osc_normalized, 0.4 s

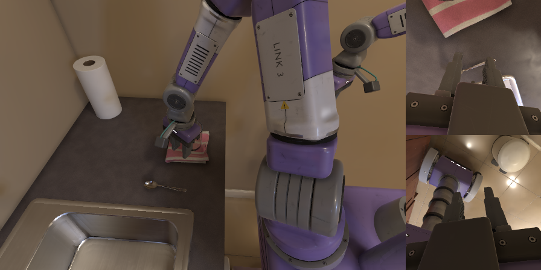R 400 -20 198, 0 1 -100, 65 -76 0, 33. L 260 406 123, 5 8 -100, -57 -81 -10, 34. Camera -148 309 638, 67 5 -74, 8 -100 0

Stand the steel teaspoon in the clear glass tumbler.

[0.000, 0.000, 0.000, 0.000, 0.000, 0.000, 0.29, -0.164, 0.055, -0.111, -0.028, 0.075, -0.654, 0.28]
